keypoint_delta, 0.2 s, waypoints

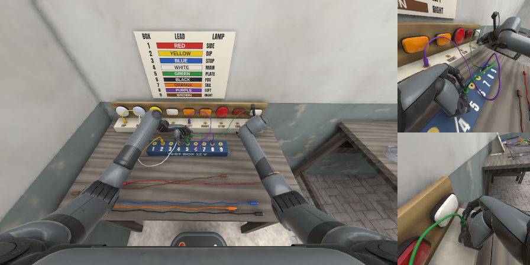R 340 574 592, -16 70 69, 99 12 10, 0, tips 17 35 107, 25 59 109, 6 45 63, -14 43 56. L -60 570 437, 51 69 -51, -61 -13 -78, 5, tips 18 -31 108, 25 -61 109, 6 -44 75, -13 -41 67. Base. Head 0 49. Camera 631, 0 75 66, 100 0 0

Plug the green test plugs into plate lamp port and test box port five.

R501506501504501499495500498t505522488i499480486m500500500r500500500 L501501502502500503496499495t500498500i500505500m500500500r500500500 B500500500 E501500
